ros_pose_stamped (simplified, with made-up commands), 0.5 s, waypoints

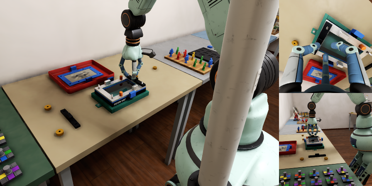R 429 -61 94, 0 -4 -100, 1 100 -4, 35, tips 0 -25 147, 22 13 147, -22 13 147. Base. Camera -133 478 509, 57 -61 -55, -69 -72 8
pose: {position: {x: 0.4294, y: -0.0613, z: 0.0938}, orientation: {x: 0.005, y: 1.000, z: -0.022, w: 0.001}}
gripper: {position: 0.0345}
thumb: {thumb_x: 0.0000, thumb_y: -0.0247, thumb_z: 0.1469}
index: {index_x: 0.0219, index_y: 0.0129, index_z: 0.1469}
middle: {middle_x: -0.0221, middle_y: 0.0131, middle_z: 0.1469}
base: {forward: 0.0000, left: 0.0000, turn_left: 0.000}

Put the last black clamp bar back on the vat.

pose: {position: {x: 0.4285, y: 0.1294, z: 0.0967}, orientation: {x: 0.000, y: 1.000, z: -0.006, w: 0.000}}
gripper: {position: 0.0342}
thumb: {thumb_x: 0.0000, thumb_y: -0.0246, thumb_z: 0.1468}
index: {index_x: 0.0222, index_y: 0.0122, index_z: 0.1468}
middle: {middle_x: -0.0225, middle_y: 0.0125, middle_z: 0.1467}
